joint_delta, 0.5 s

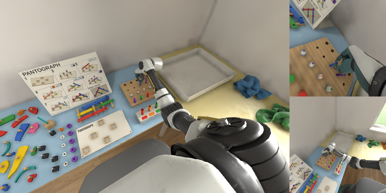R joints 31 14 76 30 -72 -28, 592 -296 77, 0 0 -100, 92 40 0, 0, tips 15 37 124, 16 58 125, 6 44 73, -10 40 64, -21 39 59. Torso joints 361. Base. Head -29 54. Camera 70 -39 702, 50 -28 -82, -48 -88 1

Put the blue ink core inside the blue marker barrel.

R508548585595385448501t501508498i501493498m501500496r500500496l500501496 E500500
